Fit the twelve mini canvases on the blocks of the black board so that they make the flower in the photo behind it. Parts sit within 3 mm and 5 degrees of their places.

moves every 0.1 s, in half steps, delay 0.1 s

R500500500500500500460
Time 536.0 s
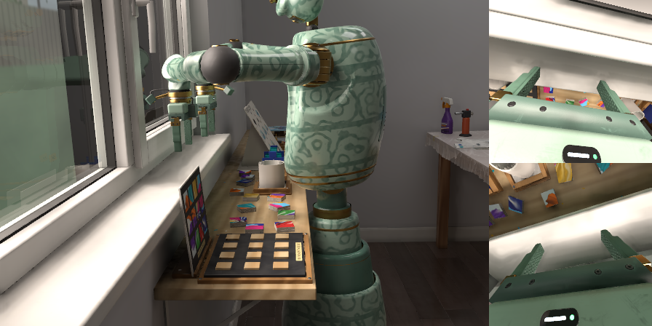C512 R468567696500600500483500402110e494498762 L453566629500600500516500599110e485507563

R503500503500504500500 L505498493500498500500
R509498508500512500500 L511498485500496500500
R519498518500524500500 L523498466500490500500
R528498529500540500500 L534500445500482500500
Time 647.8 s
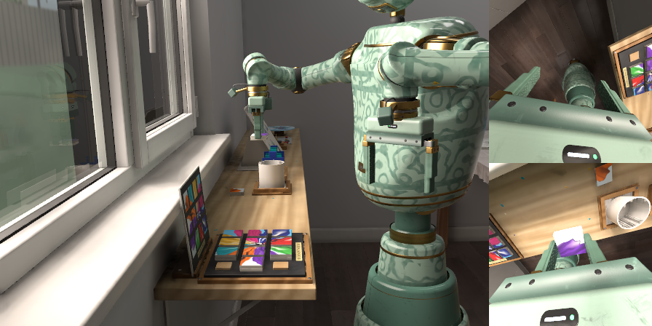C512 R510567670500600500517500599049e550526728 L567566488500600500431500572110e637513471

B507525500
B511538499
B513547499
B514553499
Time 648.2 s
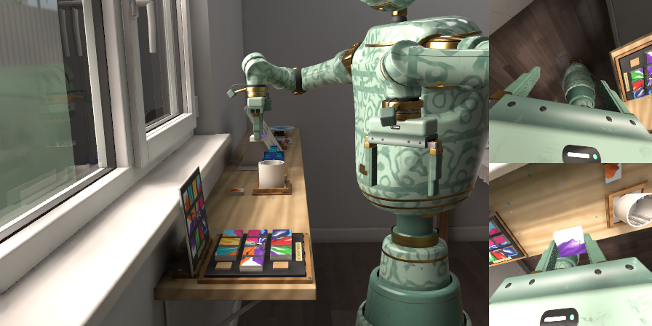C512 R509567658500600500517500599049e548526713 L565565476500600500431500572110e635513456

B515555499
B515555499
B514551499
B512543500
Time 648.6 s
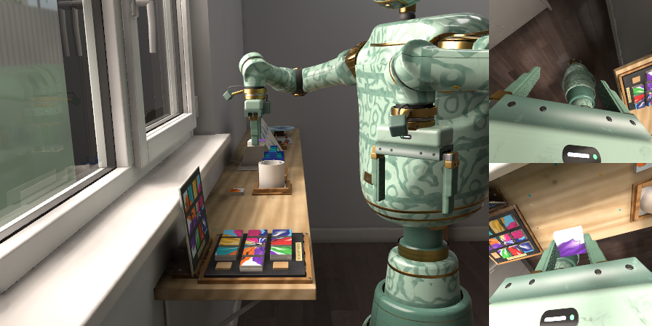C512 R506567633500600500517500598049e546526689 L562566451500600500431500572110e632513431

B509532500
B505519500
hold
hold
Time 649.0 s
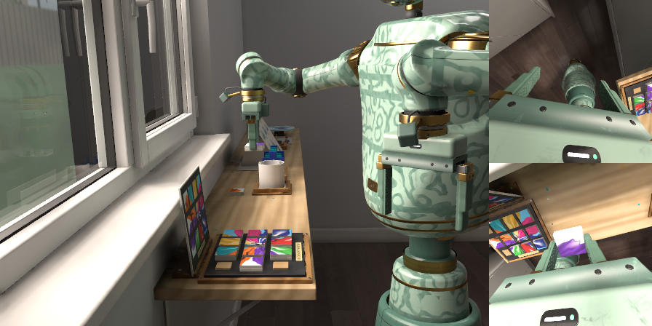C512 R505567620500600500517500598049e544526680 L560566438500600500431500572110e631513422

hold
hold
hold
R502498490500490500500
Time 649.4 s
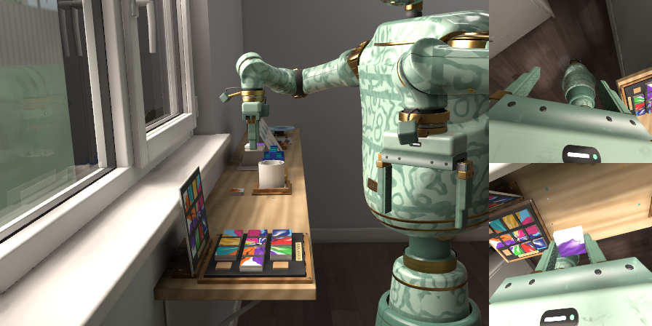C512 R505567621500600500517500598049e545526680 L560566439500600500431500572110e631513422

R502500482500478500500
R504500462500458500500
R506498441500438500500
R507498421500422500500
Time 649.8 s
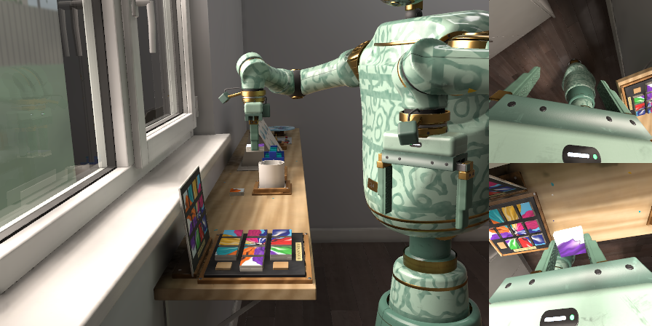C512 R506567615500600500494500600049e539527676 L560566439500600500431500572110e631513422

R508498410500412500500
R508500407500408500500
R510498403499406501500
R510498403499408501500
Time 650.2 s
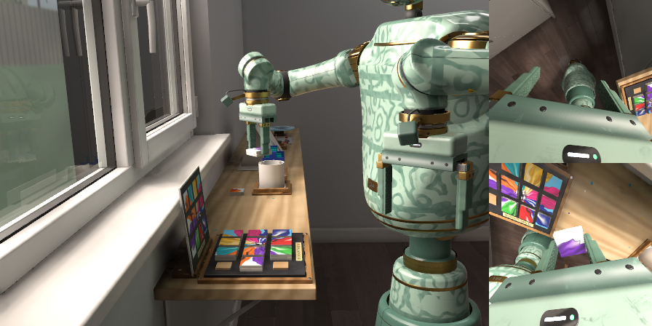C512 R507568596500600501434500575049e525526662 L560566439500600500431500572110e631513422

R510498403500408500500
R508498404500408500500e451492415
R510500403499406499500
R508508404497408500500
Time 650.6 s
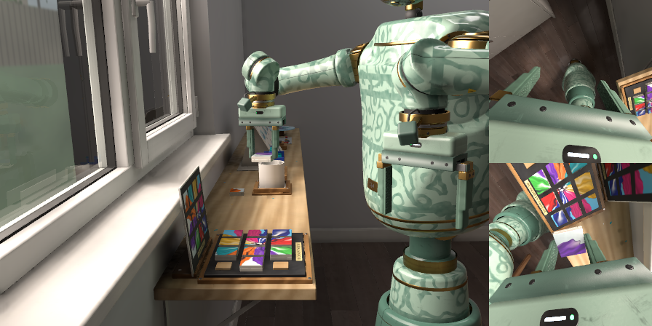C512 R509567575500600501401500515049e514523643 L560566439500600500431500572110e631513422

R508518404499408501500
R510544403499408501500
R510570403497408500500e488524409
R508590401499406499500e497538406
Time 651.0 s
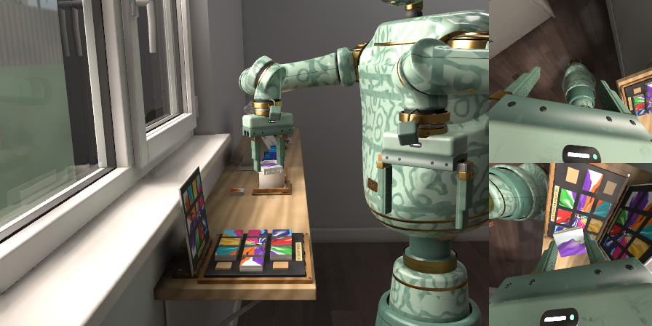C512 R511574554500600501414500448049e509523623 L560566439500600500431500572110e631513422

R507596405497410500500e505540407
R509602414497414500500e512540414
R508602425497424500500e517544423
R505598445499442501500e522548440
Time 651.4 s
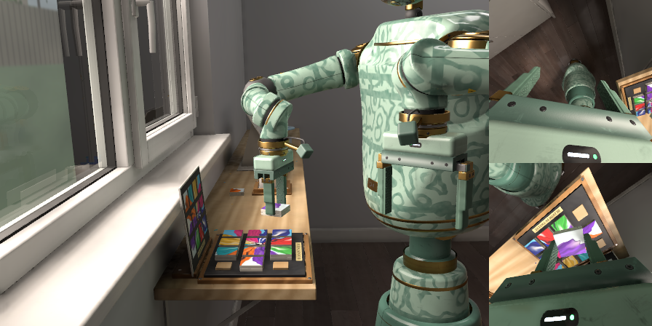C512 R513596535501600501465501406049e511532603 L560566439500600500431500572110e631513422

R503590465499462501500
R502570482497480500500
R502546496
R500522500
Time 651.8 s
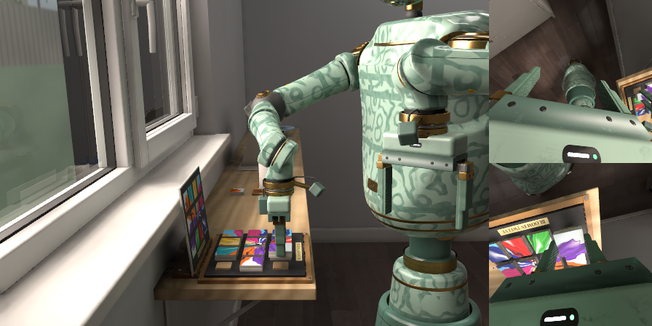C512 R514612528500600500489500401049e515539597 L560566439500600500431500572110e631513422

hold
hold
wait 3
R503500503
hold
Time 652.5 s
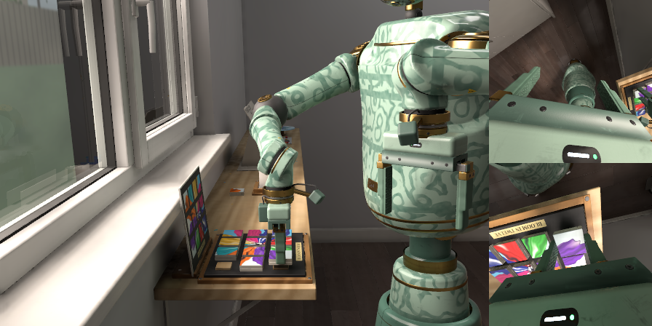C512 R514614528500600500489500401049e515540597 L560566439500600500431500572110e631513422

hold
R499498501
hold
hold
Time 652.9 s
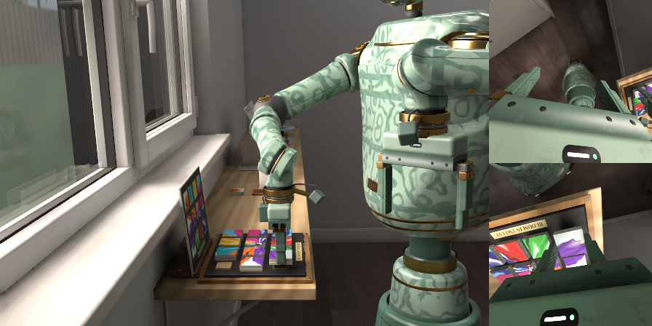C512 R514614528501600500489500401049e515540597 L560566439500600500431500572110e631513422

R500504503
R498508504
R498510504500498500500
R500510503
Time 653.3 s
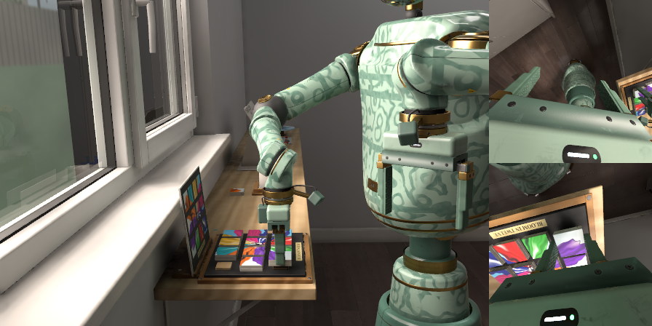C512 R513616529501600500489500401049e516540598 L560566439500600500431500572110e631513422

R501510501
R500510500
R500510500
R500508500
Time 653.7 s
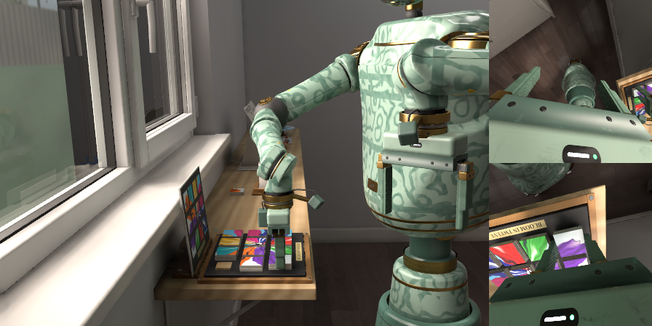C512 R513618529501600500489500401049e516542598 L560566439500600500431500572110e631513422

R500506500
hold
hold
R500502500500500500510
R500502500501500501504
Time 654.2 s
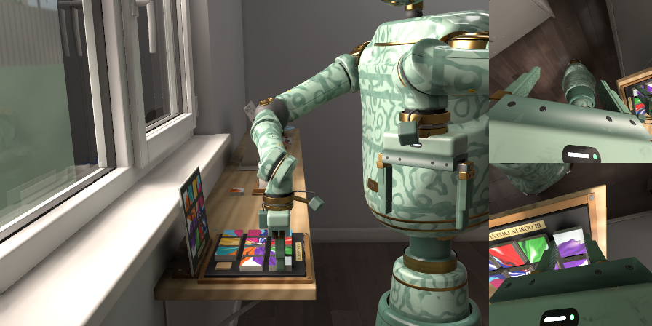C512 R513618529500600499489499401054e516542598 L560566439500600500431500572110e631513422

R500500500
R501496501500500500500
R501494501
R499494501
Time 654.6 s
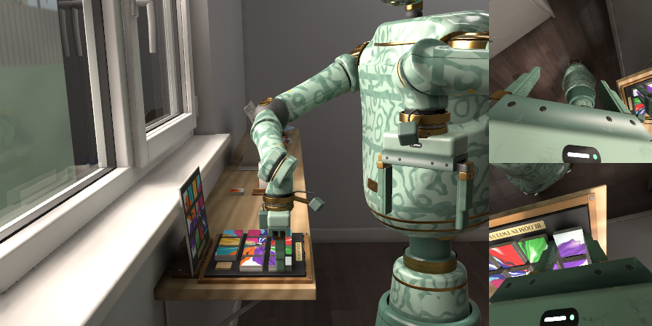C512 R513618529500600500489500401053e516542598 L560566439500600500431500572110e631513422

R500486500
R501474501
R501456504500502500500
R500446508500508500500
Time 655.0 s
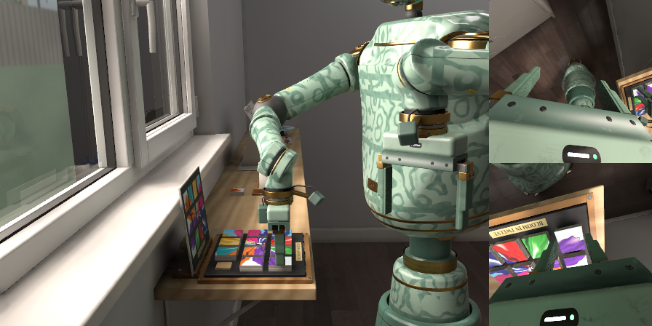C512 R513613529500600500489500401053e515538599 L560566439500600500431500572110e631513422

R497458524500522500500
R496480544500538500513
R493494570500560500500e497516572
R492498590500578500500e503524591
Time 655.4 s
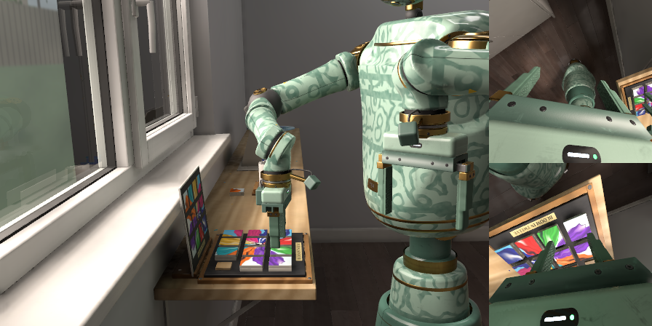C512 R512607538500600500461500408066e512537609 L560566439500600500431500572110e631513422

R489500601500586500500e510522601
R488502610501588499500e518520607
R488502613501590499500
R489500611500590500500
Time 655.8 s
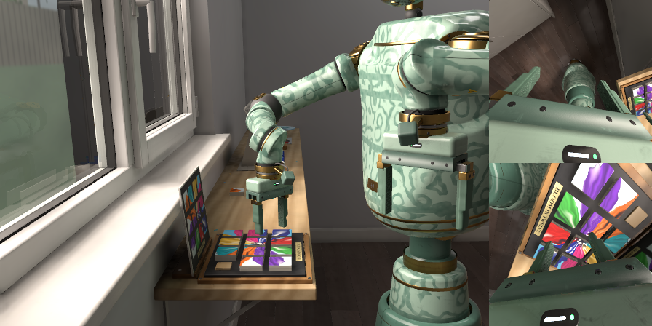C512 R510607561500600500413500451066e516541632 L560566439500600500431500572110e631513422

R489500611500590500500
R491500613501592499500
R489500611501592499500
R488502613500590500500
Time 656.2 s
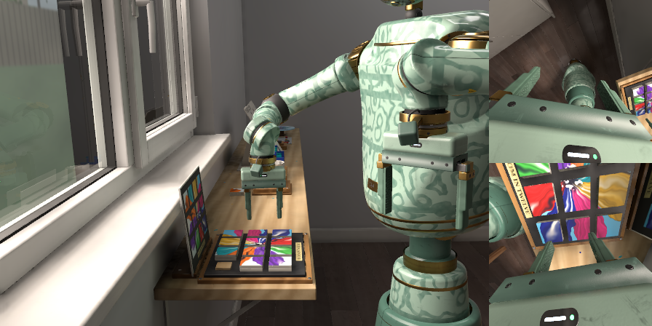C512 R508607585500600500401500517066e526543654 L560566439500600500431500572110e631513422

R488502613500590500500
R489500611500590500500
R491500610501590499500
R491500610501590499500
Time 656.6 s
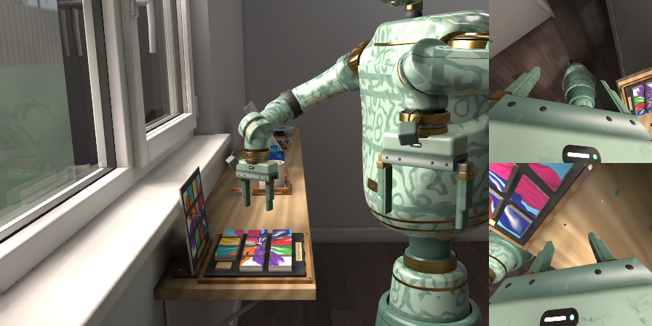C512 R505607609500600500434500575066e540540671 L560566439500600500431500572110e631513422

R489500611500590500500
R489502611500588500500
R489502614500590500500
R489500611500590500500
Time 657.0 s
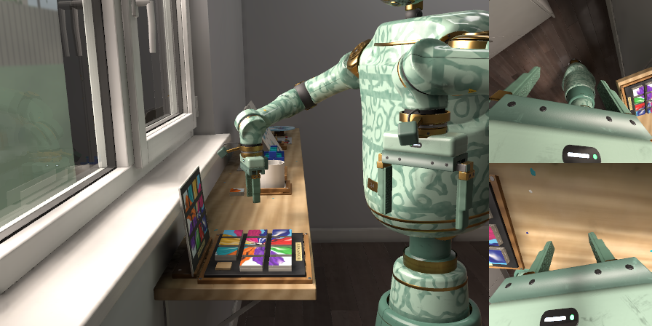C512 R503607634500600500496500600066e553534682 L560566439500600500431500572110e631513422

R489500611501590499500
R489500611501590499500
R491500610500590500500
R489500611500592500500
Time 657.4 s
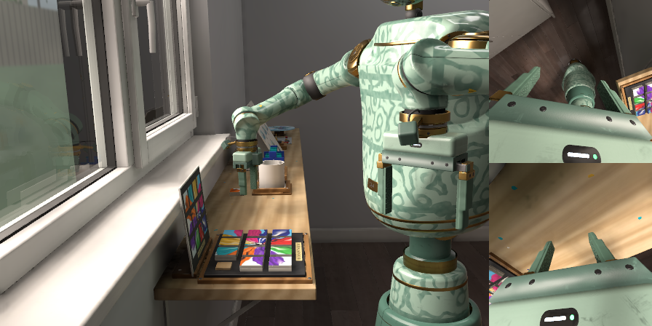C512 R500607658501600500560500580066e560527687 L560566439500600500431500572110e631513422

R489500611500590500500
R490500608500588500500
R491500604500586500500
R492502590500578500500
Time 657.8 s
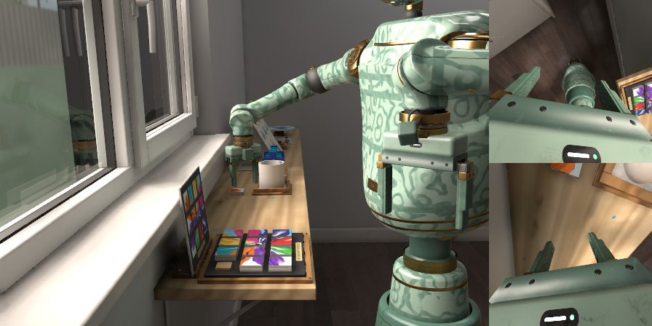C512 R498607681500600499597500526066e563523689 L560566439500600500431500572110e631513422

R493516568500562500500
R496530547501544499500
R499536523501522499500
R500532508500508500500
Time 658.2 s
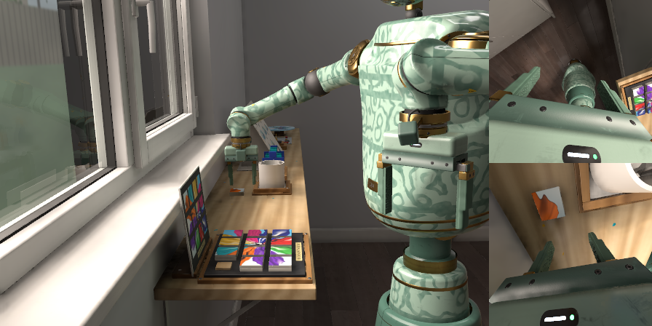C512 R496612692500600499600500491066e562527688 L560566439500600500431500572110e631513422

R501520501
hold
hold
hold
hold
